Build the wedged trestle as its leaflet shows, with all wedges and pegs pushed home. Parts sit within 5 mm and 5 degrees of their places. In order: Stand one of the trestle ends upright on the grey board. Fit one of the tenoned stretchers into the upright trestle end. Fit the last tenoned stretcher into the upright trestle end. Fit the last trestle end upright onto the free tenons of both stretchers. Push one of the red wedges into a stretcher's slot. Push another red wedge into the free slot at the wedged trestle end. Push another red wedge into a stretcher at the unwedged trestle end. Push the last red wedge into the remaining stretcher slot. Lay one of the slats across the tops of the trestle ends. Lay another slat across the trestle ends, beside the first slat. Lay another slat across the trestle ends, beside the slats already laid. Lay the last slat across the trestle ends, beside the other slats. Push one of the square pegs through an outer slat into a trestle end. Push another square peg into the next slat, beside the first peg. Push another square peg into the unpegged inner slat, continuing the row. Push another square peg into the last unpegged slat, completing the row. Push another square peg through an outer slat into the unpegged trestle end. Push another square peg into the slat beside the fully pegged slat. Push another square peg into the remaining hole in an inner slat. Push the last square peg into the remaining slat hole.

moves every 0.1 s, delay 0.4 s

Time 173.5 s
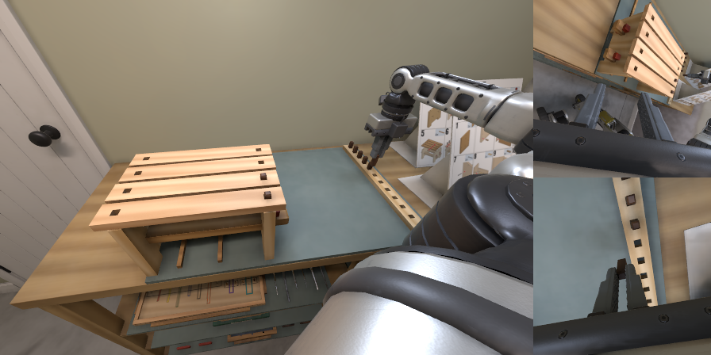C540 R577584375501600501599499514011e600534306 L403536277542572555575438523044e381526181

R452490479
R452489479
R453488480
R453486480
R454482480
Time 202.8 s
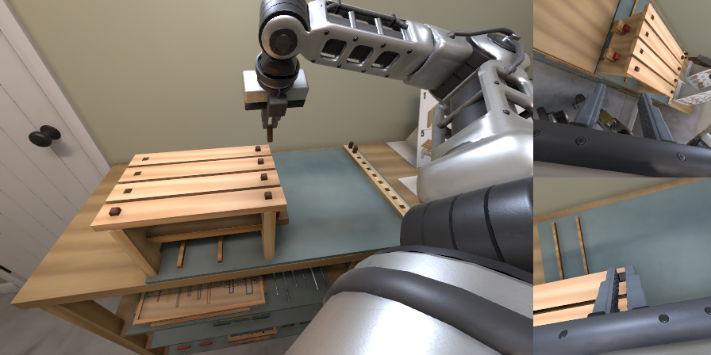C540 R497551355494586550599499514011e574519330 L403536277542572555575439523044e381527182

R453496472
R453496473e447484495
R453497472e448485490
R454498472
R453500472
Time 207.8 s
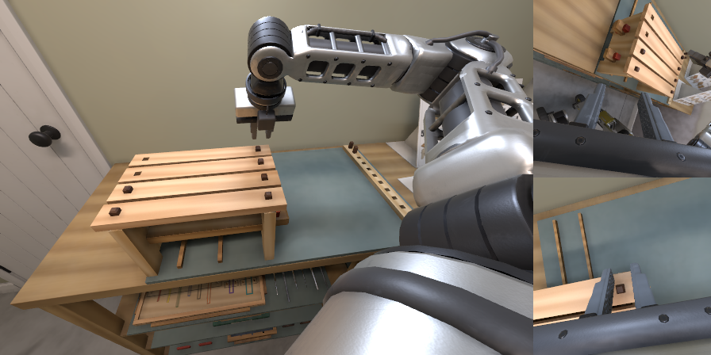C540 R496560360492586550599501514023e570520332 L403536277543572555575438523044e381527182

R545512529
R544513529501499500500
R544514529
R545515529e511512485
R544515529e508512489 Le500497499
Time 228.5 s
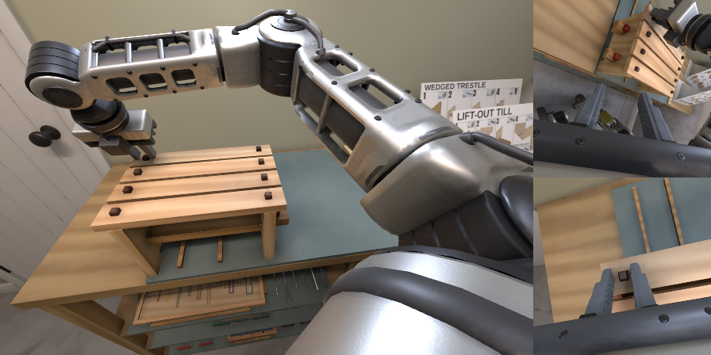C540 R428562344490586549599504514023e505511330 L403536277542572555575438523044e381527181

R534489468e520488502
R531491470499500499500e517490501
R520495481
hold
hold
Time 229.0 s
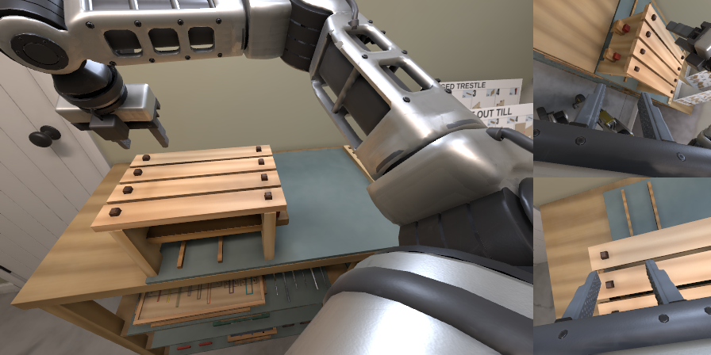C540 R440551333489586550599504514060e514504331 L403536277543572555575438523044e381527182

hold
hold
hold
R500500500
hold
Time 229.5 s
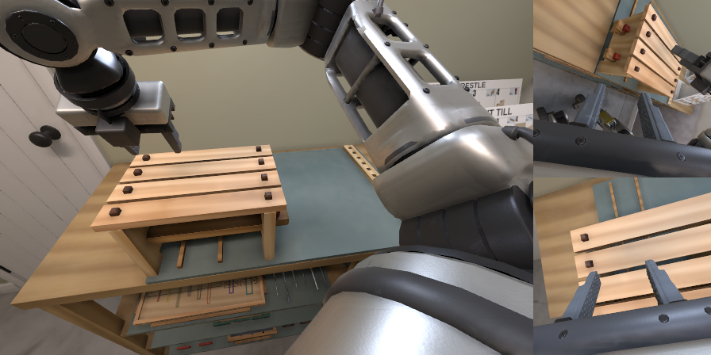C540 R449548325490587549599504514060e519502331 L403536277542572555575438523044e381527182

hold
hold
hold
hold
hold
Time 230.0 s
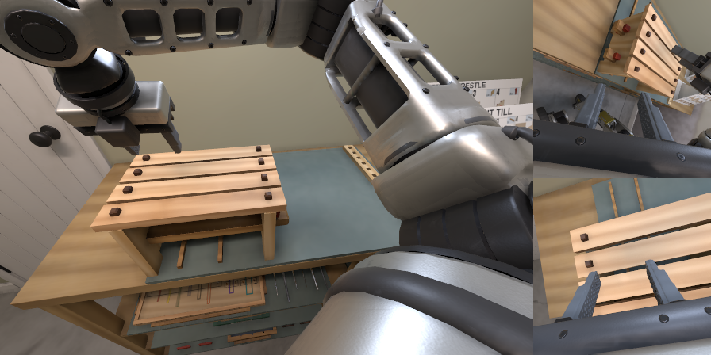C540 R449548325490587549599504514060e518502331 L403536277542572555575438523044e381527182

hold
hold
hold
hold
hold
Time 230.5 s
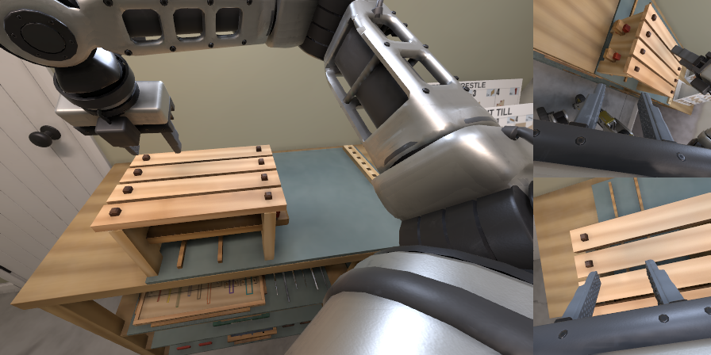C540 R449548325490587549599504514060e518502331 L403536277542572555575438523044e381527182

done
